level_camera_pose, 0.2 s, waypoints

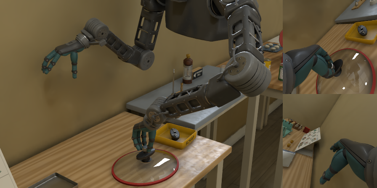R -309 477 1431, -30 94 -16, -81 -34 -48, 96, tips 15 -12 123, 21 106 124, 4 106 125, -13 107 122. L 15 736 1315, -1 100 -1, 54 0 -84, 17, tips 16 -30 124, 22 -62 126, 4 -62 125, -12 -57 121. Base. Camera 1622, 0 37 93, 100 0 0
R423619608470594484419466452096t500500500i500500500m500500500r500500500 L504684579499600499554500416017t500500500i500500500m500500500r500500500 B500500500

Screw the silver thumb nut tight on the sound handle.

R423619608471594484419467452096 L504684579500600500496500400004t502480494i499513496m500506498
